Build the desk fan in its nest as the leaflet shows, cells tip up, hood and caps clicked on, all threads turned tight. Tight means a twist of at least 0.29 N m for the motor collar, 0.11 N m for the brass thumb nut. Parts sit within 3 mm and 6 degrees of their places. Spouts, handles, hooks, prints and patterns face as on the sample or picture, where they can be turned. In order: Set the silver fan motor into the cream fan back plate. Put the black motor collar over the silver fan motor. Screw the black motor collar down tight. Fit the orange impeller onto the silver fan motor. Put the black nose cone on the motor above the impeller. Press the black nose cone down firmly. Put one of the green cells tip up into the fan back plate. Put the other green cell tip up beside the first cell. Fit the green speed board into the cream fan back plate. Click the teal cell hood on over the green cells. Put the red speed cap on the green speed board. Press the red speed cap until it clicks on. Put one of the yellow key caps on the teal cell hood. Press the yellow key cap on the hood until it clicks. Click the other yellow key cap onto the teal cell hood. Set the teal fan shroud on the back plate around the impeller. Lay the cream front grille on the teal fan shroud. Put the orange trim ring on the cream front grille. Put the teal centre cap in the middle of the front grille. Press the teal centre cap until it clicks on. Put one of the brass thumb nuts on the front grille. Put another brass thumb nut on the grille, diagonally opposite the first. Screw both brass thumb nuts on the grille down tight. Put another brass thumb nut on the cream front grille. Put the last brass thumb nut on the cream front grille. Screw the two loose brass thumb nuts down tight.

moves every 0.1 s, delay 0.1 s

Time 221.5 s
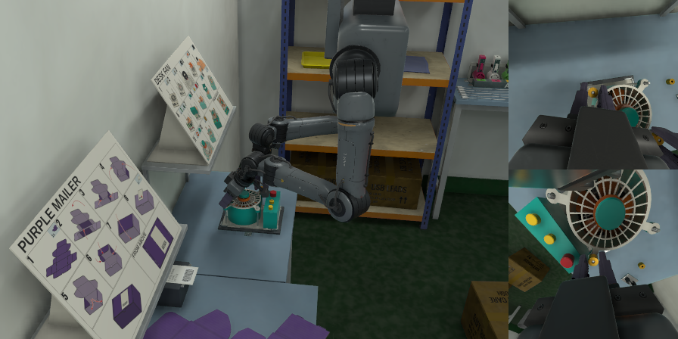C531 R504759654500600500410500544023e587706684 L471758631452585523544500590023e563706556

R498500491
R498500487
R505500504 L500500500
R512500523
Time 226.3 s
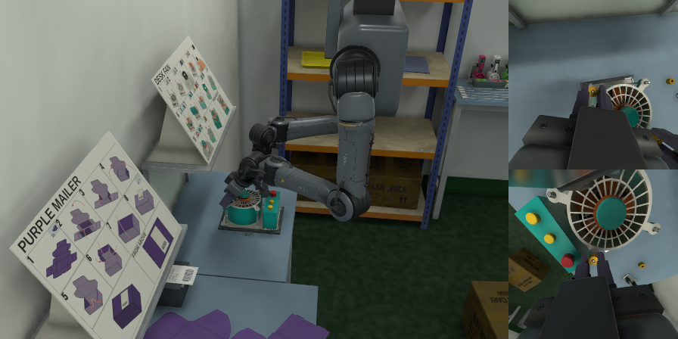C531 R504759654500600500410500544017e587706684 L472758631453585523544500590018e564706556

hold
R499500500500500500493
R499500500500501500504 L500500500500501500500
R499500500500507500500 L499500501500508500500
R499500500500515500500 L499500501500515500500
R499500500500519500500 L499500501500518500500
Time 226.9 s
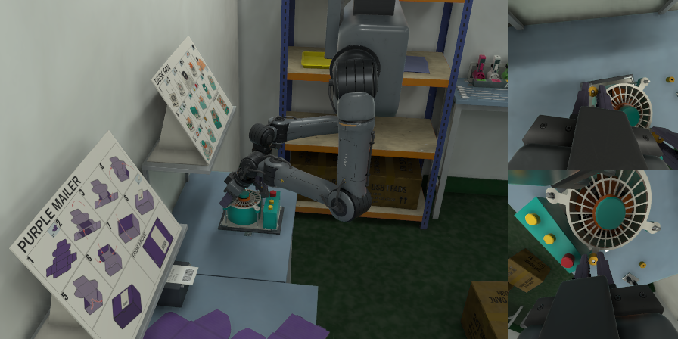C531 R504759654500600500413500550017e587706685 L472758631455585527551500586018e566706557

R499500500500519500500 L499500500500519501500
R499500500500519500500 L499500500500519501500
R499500500500519500500 L499500500500519500500
R499500500500519501500 L499500500500519500500
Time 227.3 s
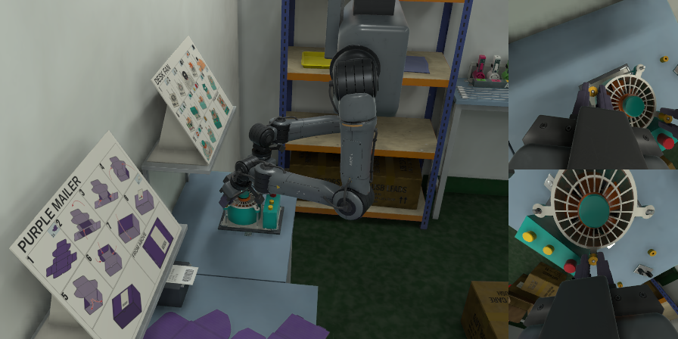C531 R504759654500600500430500572017e587706686 L472758631464585539572499569018e566706562

R499500500500519501500 L499500500499519501500
R499500500500519500500 L499500500499519501500
R499500500500520500500 L499500499500519500500
R499500501500520500500 L499500499500519500500
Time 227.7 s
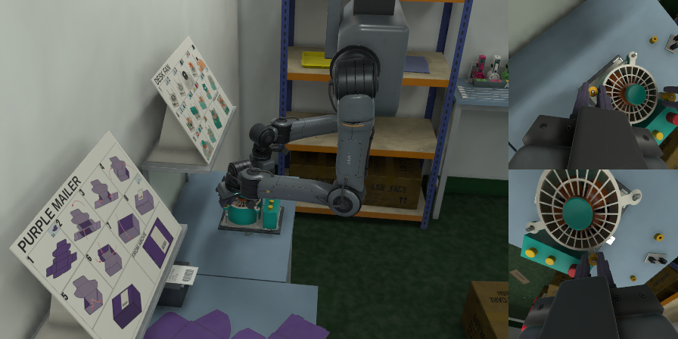C531 R504759654500600500452500588017e587706688 L472758631476585547588500547018e560706566

R499500501500518500500 L499500499499517501500
R499500500500512500500 L499500499499511501500
hold
hold
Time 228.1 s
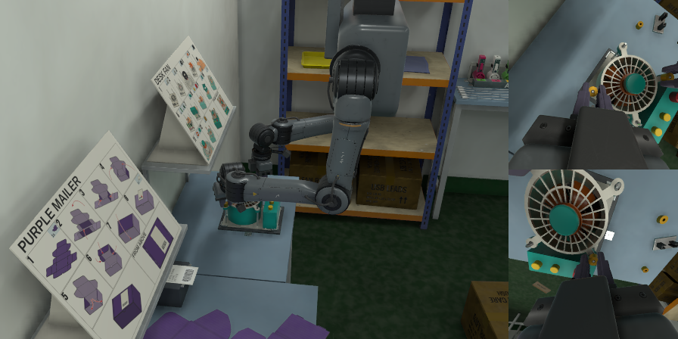C531 R504759654500600500470500596017e587706689 L472758631485585551596500529017e554706567

R499500500500502500510 L499500499500501500510
hold
hold
hold
hold
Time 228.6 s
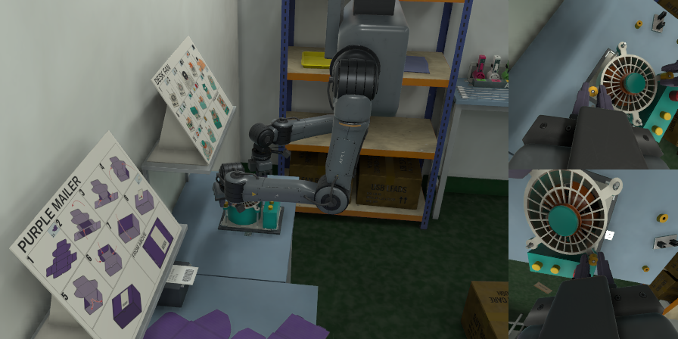C531 R504759654500600500471500596019e587706689 L472758631485585551596500529027e553706567

hold
R501499500 L500499500
R500493500 L500493500
R501486502 L503488499
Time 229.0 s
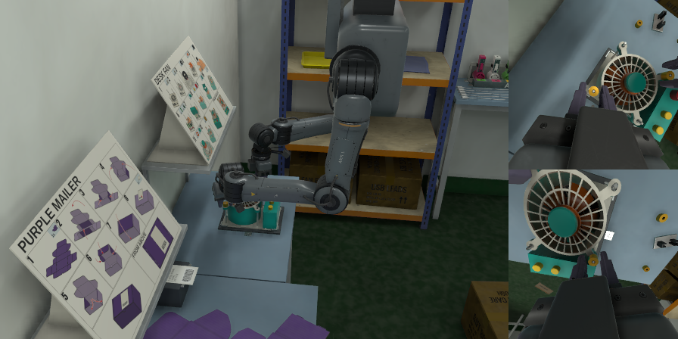C531 R504759654500600500472500596027e587706689 L472758631485585551596500528027e553706567

R505482513500501500500 L515489493498495498500
R511482525500502500500 L530493486496490495500
R518496537500502500500 L542499481496486493500
R520512545500503500500 L545502478496485493500
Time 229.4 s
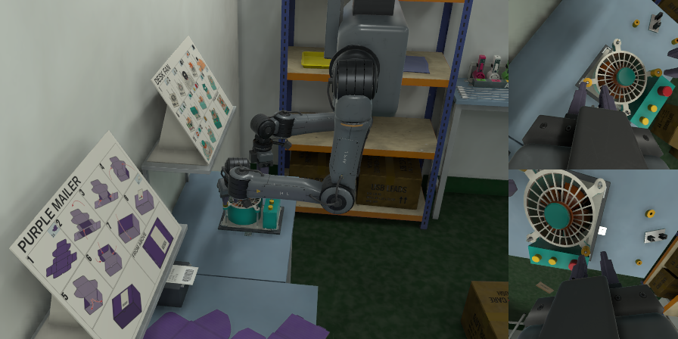C531 R507751662500600499474501597027e595705688 L481753627484587546592496538027e565706567

R520520547500503500500 L546503474495484494500
R520521547501503500500 L544503472495484495500
R520521547501503500500 L542501468495484495500
R519522546500503500500 L540498464494484496500
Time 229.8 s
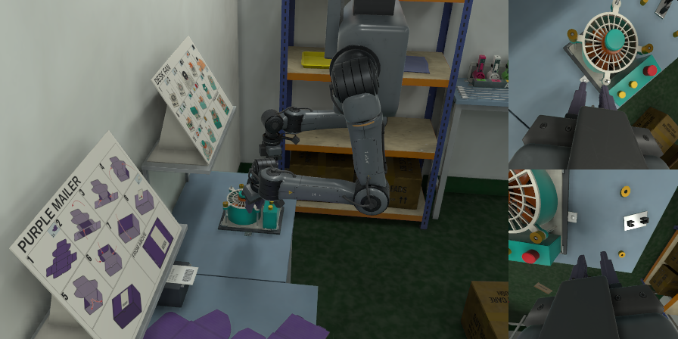C531 R516760683500600500478500598027e607702686 L501754615482592536580492560027e589701559

R516526540500503500500 L536495460494484497500
R513530531501502500500 L532493457494484497500
R507528520 L528494460494484497500
R503522509 L526496465494484497500
